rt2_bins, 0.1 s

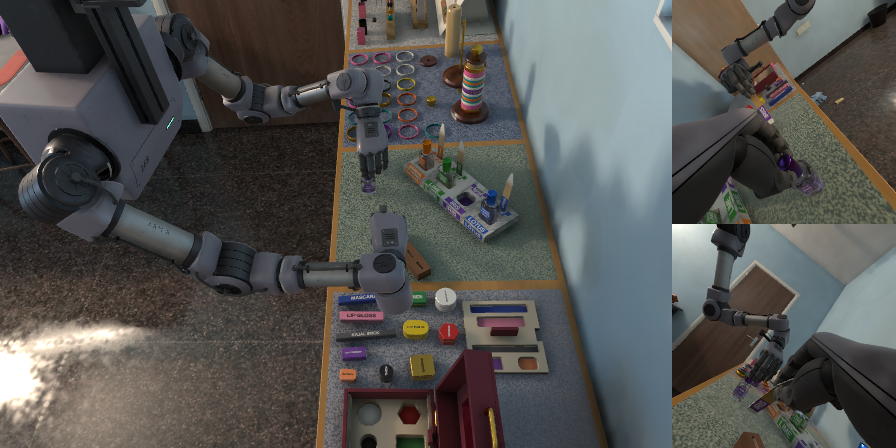R 514 61 129, -17 75 -64, -15 62 77, 0, tips 15 42 124, 21 52 125, 5 53 125, -12 43 56, -28 41 51. L 443 273 81, 2 -9 -100, -23 97 -9, 14, tips 14 -31 124, 22 -61 126, 5 -59 125, -11 -53 122, -30 -54 110. Base. Camera 690 -709 1083, -22 60 -77, 97 22 -11

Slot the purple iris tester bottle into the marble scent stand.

0 128 128 128 128 128 128 255 128 128 128 128 128 128 128 128 128 128 128 128 128 128 128 128 128 128 128 128 128 254 128 127 128 128 128 128 128 128 128 128 128 128 128 128 128 128 128 128
